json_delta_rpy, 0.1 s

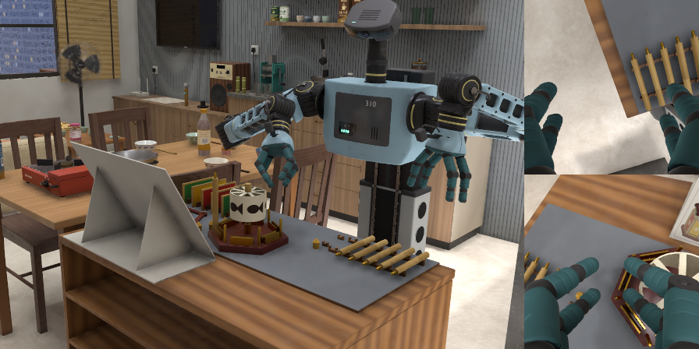R 476 -14 190, 51 42 -75, 45 -87 -18, 23, tips 19 -20 131, 19 20 131, -19 20 131, -19 -20 131. L 413 400 239, 16 -7 -98, -36 -93 0, 107, tips 19 61 131, 19 -61 131, -19 -61 131, -19 61 131. Base. Camera 1582 962 590, -71 -66 -25, -68 73 2

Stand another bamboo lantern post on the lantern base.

{"right": {"position": {"x": -6.1, "y": 13.9, "z": -12.5}, "rotation": {"roll": -1.5, "pitch": 3.1, "yaw": -2.4}}, "left": {"position": {"x": -0.1, "y": 0.3, "z": -0.1}}}
